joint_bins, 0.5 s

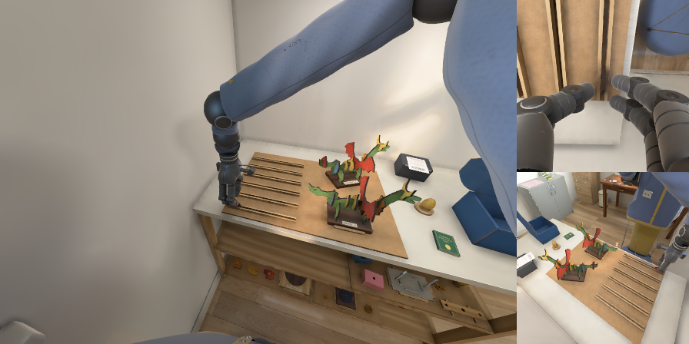R joints 123 -7 -114 108 -53 23 26, 544 249 74, -2 0 -100, -100 0 2, 20, tips 0 -22 177, 15 20 178, -15 20 178. Torso joints 574. Base. Camera 137 24 579, 73 23 -64, 29 -96 0

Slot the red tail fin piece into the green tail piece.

125 126 124 128 131 123 130 33 128 128 128 128 128 128 128 128 128 127 128 128 128
